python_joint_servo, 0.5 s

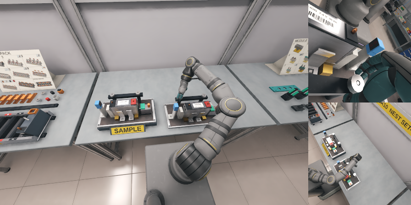R joints 57 72 88 75 -38 113 -117, 432 -65 113, -1 3 -100, -80 59 3, 40, tips 13 13 104, 18 65 105, 3 65 106. Torso joints 518. Base. Head -6 53. Camera 14 151 633, 60 -6 -80, -10 -100 0
arm.servo_j([0.997, 1.254, 1.542, 1.314, -0.661, 1.973, -2.049])
arm.gripper.move(0.040)
arm.move_thumb(0.013, 0.013, 0.104)
arm.move_index(0.018, 0.065, 0.105)
arm.move_middle(0.003, 0.065, 0.106)
torso.move(0.518)
base.move(0.000, 0.000, 0.000)
head.move(-0.099, 0.920)

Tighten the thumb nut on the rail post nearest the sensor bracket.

arm.servo_j([0.936, 1.165, 1.439, 1.286, -0.632, 2.012, -2.250])
arm.gripper.move(0.038)
arm.move_thumb(0.013, 0.015, 0.104)
arm.move_index(0.018, 0.064, 0.105)
arm.move_middle(0.003, 0.062, 0.105)
